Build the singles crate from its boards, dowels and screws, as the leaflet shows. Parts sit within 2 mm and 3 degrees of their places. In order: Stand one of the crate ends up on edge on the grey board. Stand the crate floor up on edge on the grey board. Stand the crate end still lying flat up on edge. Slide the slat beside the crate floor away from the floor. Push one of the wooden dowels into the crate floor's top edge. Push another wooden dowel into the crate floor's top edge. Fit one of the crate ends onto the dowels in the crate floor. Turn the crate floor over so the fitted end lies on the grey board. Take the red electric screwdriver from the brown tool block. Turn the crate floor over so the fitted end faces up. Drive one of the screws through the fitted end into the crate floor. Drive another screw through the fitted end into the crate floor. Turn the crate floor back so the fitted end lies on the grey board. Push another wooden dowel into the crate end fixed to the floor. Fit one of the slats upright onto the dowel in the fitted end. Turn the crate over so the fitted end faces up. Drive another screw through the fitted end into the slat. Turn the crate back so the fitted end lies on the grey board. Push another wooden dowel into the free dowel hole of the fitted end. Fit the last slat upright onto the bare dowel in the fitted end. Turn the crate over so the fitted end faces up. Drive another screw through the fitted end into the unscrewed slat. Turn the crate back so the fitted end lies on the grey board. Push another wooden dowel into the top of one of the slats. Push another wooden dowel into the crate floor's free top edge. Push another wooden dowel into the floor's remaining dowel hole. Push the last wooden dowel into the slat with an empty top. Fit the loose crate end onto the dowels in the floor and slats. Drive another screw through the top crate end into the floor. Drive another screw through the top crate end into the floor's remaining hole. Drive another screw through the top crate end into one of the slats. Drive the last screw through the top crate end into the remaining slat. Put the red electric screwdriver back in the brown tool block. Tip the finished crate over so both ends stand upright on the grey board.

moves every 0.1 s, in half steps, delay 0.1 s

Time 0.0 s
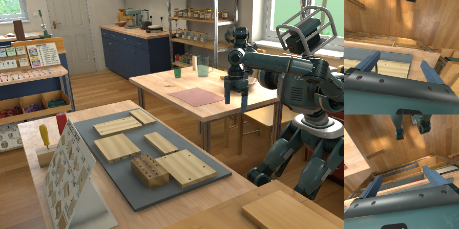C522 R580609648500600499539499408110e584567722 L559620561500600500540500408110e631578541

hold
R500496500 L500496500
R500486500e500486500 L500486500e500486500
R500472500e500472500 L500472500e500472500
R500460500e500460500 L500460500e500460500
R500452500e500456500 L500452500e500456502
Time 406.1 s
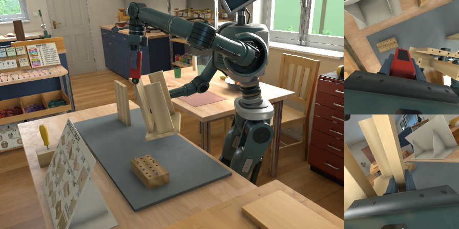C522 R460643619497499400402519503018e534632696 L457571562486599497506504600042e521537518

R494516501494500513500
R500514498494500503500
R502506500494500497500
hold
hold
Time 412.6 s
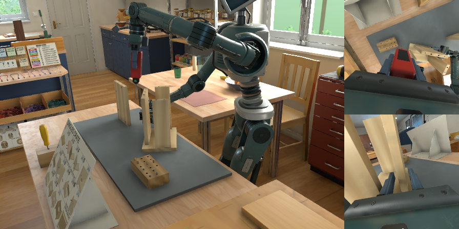C522 R459659628498499400400498502038e527629692 L457571562486599497506504600042e521537518

R502494560500500498500
R502476546503500496500
R503454536509498491500
R502430532512496486500
R502412530516496484500
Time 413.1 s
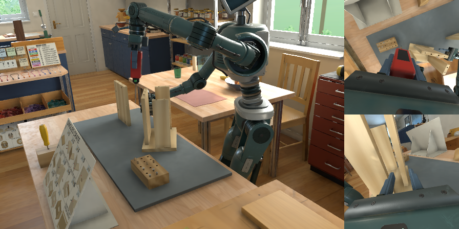C522 R459650642500505400400504500038e531628706 L457571562486599497506504600042e521537518

R503402526518498482500
R503400524518498480500
R503400522519496479500
R502400518521496479500
R502398514523498479500
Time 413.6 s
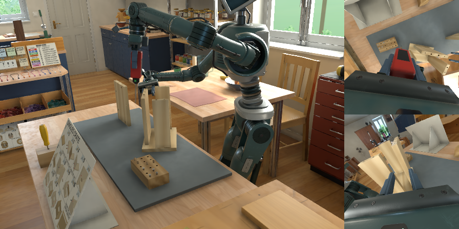C522 R460626648504521402402520500038e531622719 L457571562486599497506504600042e521537518

R504398512525498479500e461444525
R503400508529500478500e456438516
R502402504533500478500
R504402498537502475500
R505404493541506474500
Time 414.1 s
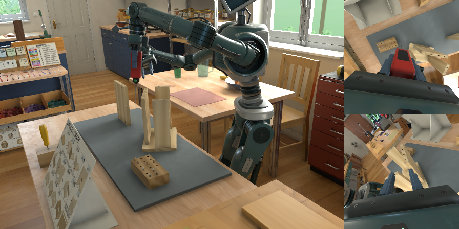C522 R460600650512545411408539508038e520605725 L457571562486599497506504600042e521537518

R506412487550510477500
R506422483554514479500
R508440483558518480500
R512460484560522484500e465402464
R515486490559528490500e479402479
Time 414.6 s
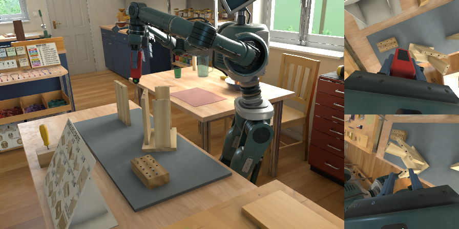C522 R462580646515578440420546539038e505580719 L457571562486599497506504600042e521537518

R514506500558532496500e493404489
R518526514557534501500e501422496 Le504494499
R519542522553536505500e504440498
R510556529541534509500e509464511
R496566533524530515500e511496523
